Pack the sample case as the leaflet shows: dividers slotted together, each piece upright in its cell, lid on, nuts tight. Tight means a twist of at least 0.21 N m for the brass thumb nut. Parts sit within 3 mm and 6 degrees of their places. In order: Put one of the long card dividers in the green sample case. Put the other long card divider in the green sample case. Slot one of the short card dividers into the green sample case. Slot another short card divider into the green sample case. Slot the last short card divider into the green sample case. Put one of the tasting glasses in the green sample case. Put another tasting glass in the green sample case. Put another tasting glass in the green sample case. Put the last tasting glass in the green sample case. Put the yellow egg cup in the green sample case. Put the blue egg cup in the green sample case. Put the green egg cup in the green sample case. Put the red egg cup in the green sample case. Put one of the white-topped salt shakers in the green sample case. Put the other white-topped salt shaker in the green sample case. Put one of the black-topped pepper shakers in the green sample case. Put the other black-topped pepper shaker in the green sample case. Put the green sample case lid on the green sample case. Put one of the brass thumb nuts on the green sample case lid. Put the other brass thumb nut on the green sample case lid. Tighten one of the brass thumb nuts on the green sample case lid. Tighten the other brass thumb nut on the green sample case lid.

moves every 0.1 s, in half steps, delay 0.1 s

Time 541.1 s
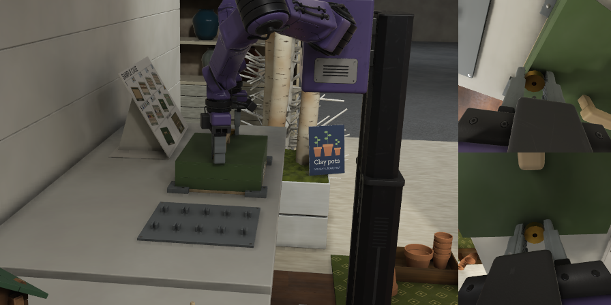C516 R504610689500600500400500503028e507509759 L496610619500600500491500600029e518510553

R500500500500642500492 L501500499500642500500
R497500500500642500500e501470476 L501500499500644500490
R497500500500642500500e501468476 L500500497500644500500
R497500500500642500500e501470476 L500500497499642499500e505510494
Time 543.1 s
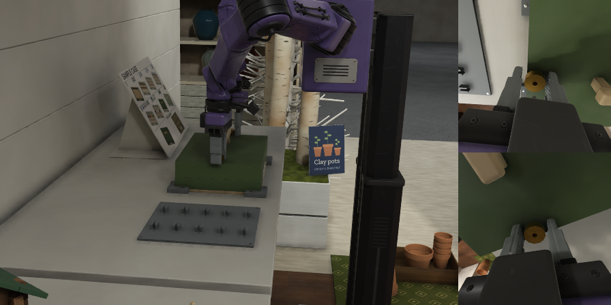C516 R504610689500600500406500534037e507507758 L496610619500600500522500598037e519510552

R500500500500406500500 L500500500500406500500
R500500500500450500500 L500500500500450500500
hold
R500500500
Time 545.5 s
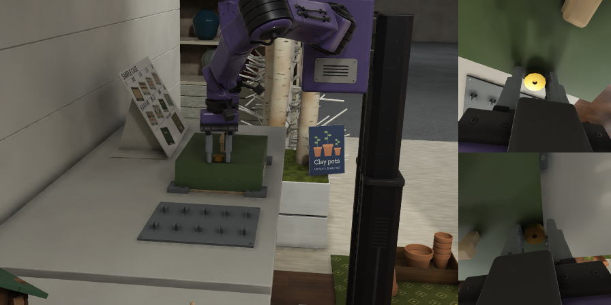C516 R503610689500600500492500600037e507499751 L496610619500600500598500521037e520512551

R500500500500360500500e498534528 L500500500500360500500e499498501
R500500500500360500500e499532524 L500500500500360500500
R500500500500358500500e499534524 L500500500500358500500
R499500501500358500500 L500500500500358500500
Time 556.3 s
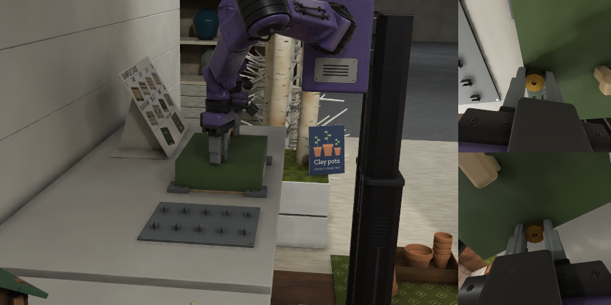C516 R504610689500600500409500542027e507507758 L496610619500600500541500591027e519510552

R500500500500578500500e500484489
R500500500500610500500
R499500499500618500500e501478484
R499500499500620500500
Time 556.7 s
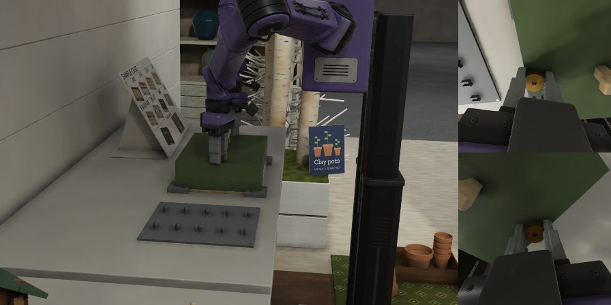C516 R504610689500600500436500576027e507505756 L496610619500600500541500591027e519510552

R499500499500616500500e501480482
R500500500500464500500 L500500500500500500500
hold
R500500500500418500490
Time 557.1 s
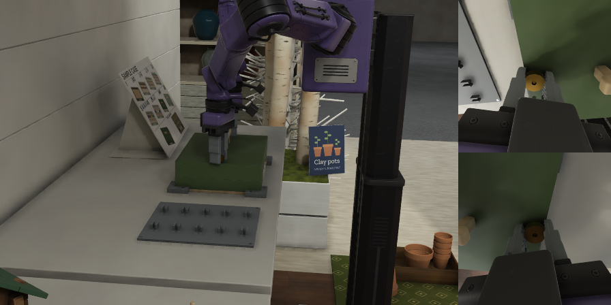C516 R504610689500600500466500594028e507502753 L496610619500600500541500591027e519510552

hold
R500500500
R500500500500506500490
R500500500500520500500
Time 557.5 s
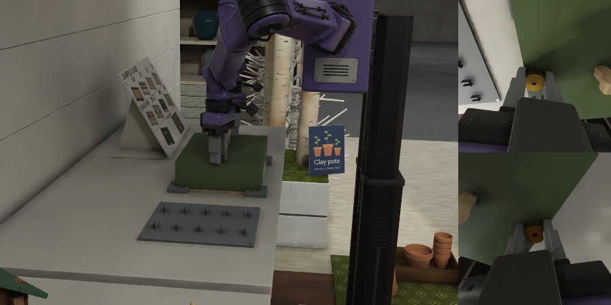C516 R504610689500600500444500583027e507503755 L496610619500600500541500591027e519510552

R500500500500526500500
hold
hold
hold
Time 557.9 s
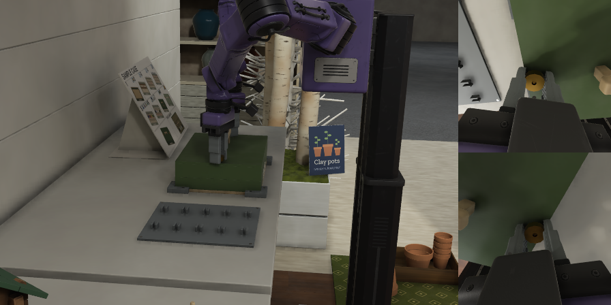C516 R504610689500600500453500588027e507502754 L496610619500600500541500591027e519510552

R500500500500504500500
hold
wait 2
R500500500500502500519 L500500500500500500519
hold
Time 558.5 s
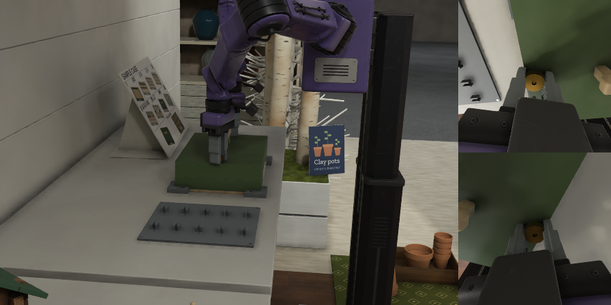C516 R504610689500600500454500589027e507502754 L496610619500600500541500591028e519510552

hold
hold
R501482501e506494508 L501484499
R500452503e516474518 L500454497
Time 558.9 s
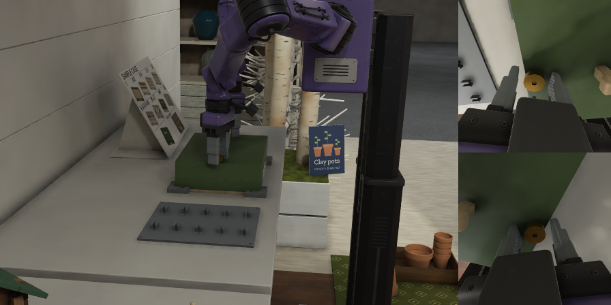C516 R504610689500600500454500589046e507502754 L496610619500600500541500591046e519510552

R502420513500500500511e532454536 L498420487500500500511
R504398528e548440554 L496396472
R508390546500500500515e566440573 L497388453500500500518
R509388561e580448584 L494388439
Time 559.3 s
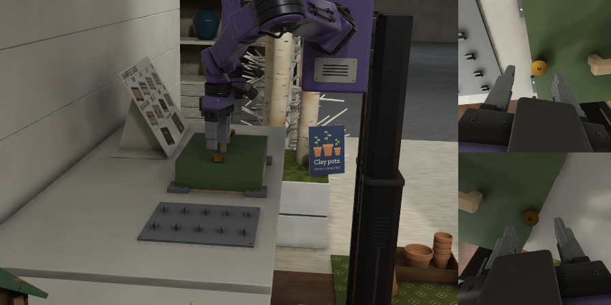C516 R504597692500600499454500589070e512496759 L495597616500600501541499591070e526508548

R510400565500500500508e583460581 L495400438499500499508
R509416558501500499500e574472570 L496416444
R507442542e552484547 L497442459
R503468523
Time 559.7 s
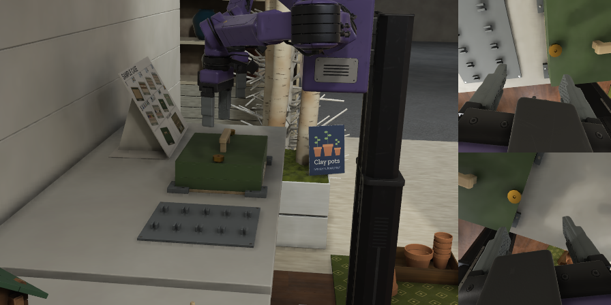C516 R505582701499600499454501589080e525488773 L495582608499600501541499591080e543517539

R500488508 L497490489499500499500
hold
hold
hold
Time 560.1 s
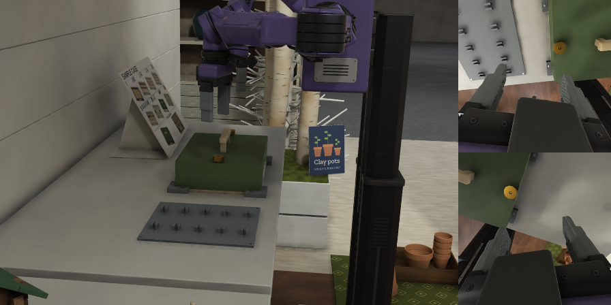C516 R506578704500600500454500589080e529487776 L494578604500600501541499591080e546520538

hold
hold
hold
hold
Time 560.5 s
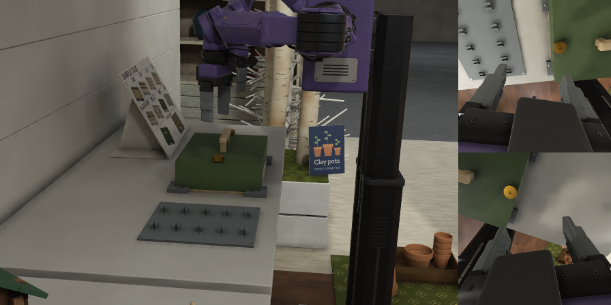C516 R506578704500600500454500589080e529487776 L494578604500600500541500591080e546520538

hold
hold
hold
hold
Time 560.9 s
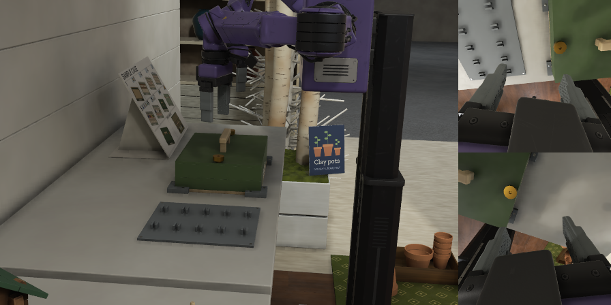C516 R506578704500600500455500589080e529487776 L494578604500600500541499591080e546520538

hold
hold
hold
hold
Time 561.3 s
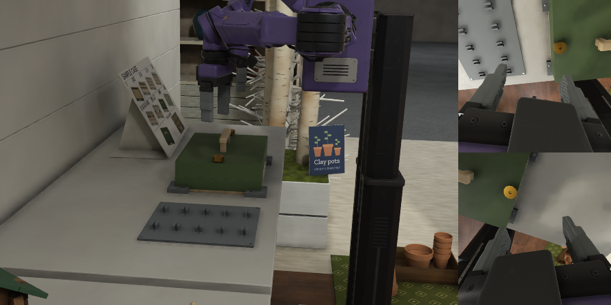C516 R506578704500600500454500589080e529487776 L494578604500600500541499591080e546520538

done
